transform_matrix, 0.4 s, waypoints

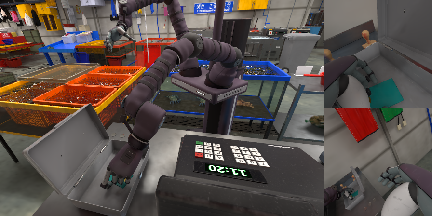R 566 -110 364, -1 87 -50, 99 -6 -12, 114, tips 15 -24 137, 21 109 141, 4 109 141, -13 110 136, -28 111 118. L 814 374 6, 17 -30 -94, -87 -50 0, 31, tips 16 -9 126, 15 -75 127, 7 -36 70, -9 -34 62, -22 -34 55. Camera 857 772 476, -44 -75 -49, -85 52 -4
right matrix: 0.133 0.991 -0.005 0.566 0.495 -0.062 0.867 -0.110 0.859 -0.118 -0.499 0.364; gripper: 0.114; thumb: 0.015 -0.024 0.137; index: 0.021 0.109 0.141; middle: 0.004 0.109 0.141; ring: -0.013 0.110 0.136; little: -0.028 0.111 0.118
left matrix: 0.472 -0.865 0.169 0.814 -0.813 -0.501 -0.295 0.374 0.340 0.002 -0.940 0.006; gripper: 0.031; thumb: 0.016 -0.009 0.126; index: 0.015 -0.075 0.127; middle: 0.007 -0.036 0.070; ring: -0.009 -0.034 0.062; little: -0.022 -0.034 0.055

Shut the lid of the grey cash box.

right matrix: 0.133 0.991 -0.005 0.566 0.495 -0.062 0.867 -0.110 0.859 -0.118 -0.498 0.364
left matrix: 0.468 -0.868 0.170 0.814 -0.816 -0.497 -0.293 0.375 0.339 -0.001 -0.941 0.021; gripper: 0.036; thumb: 0.015 -0.005 0.129; index: 0.015 -0.078 0.130; middle: 0.007 -0.035 0.075; ring: -0.009 -0.033 0.066; little: -0.022 -0.033 0.059
